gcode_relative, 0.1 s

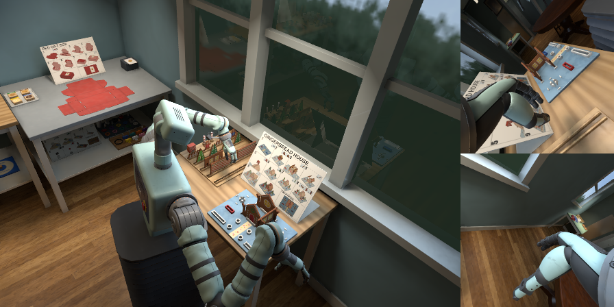R 307 -516 278, 0 0 -100, 70 -71 0, 81, tips 13 -10 103, 18 89 104, 3 90 105. L 419 216 164, 1 -2 -100, -29 96 -2, 21, tips 12 -23 105, 18 -56 105, 3 -57 105. Base. Camera -182 -951 1297, 35 68 -64, 91 -42 5

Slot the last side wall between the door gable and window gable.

T2 G91 G1 X-2.9 Y23.1 Z-2.4 A0.0 B0.2 C-0.5 S21.3
